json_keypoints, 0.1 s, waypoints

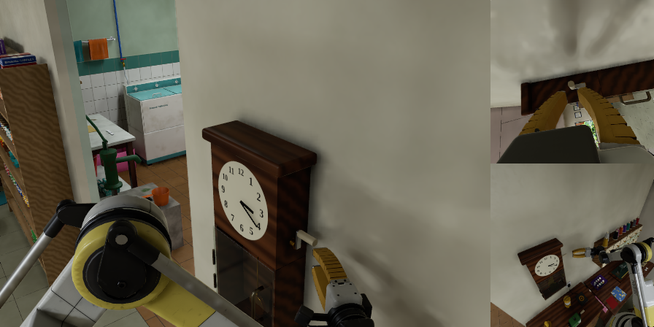R 610 -285 1554, 81 58 0, 0 0 -100, 23. Camera -104 -501 2102, 80 44 -41, 47 -88 -1
{"arm": {"points": [512.5, -355.2, 1554.2, 610.0, -285.2, 1575.3, 609.9, -285.3, 1532.1]}}

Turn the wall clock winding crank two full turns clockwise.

{"arm": {"points": [538.9, -323.7, 1549.9, 636.3, -253.3, 1569.9, 636.0, -253.6, 1527.5]}}
